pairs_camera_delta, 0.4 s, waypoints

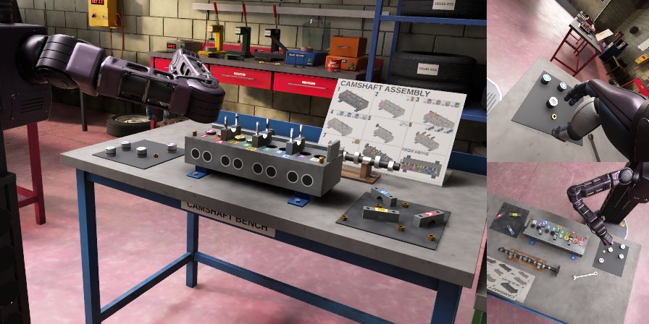R -253 -130 1356, -8 96 28, -73 -25 64, 50, tips 13 8 104, 20 71 105, 5 71 106, -8 34 55, -18 33 49. Base. Camera 445, 5 -95 -31

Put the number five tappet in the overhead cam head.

position x=-85 y=+20 z=+30 rotation rx=+1.5 ry=-29.4 rz=-9.4 thumb thumb_x=+0 thumb_y=+0 thumb_z=+0 index index_x=+0 index_y=+0 index_z=+0 middle middle_x=+0 middle_y=+0 middle_z=+0 ring ring_x=+0 ring_y=+0 ring_z=+0 little little_x=+0 little_y=+0 little_z=+0 | base forward=+0 left=+0 turn_left=+0.0
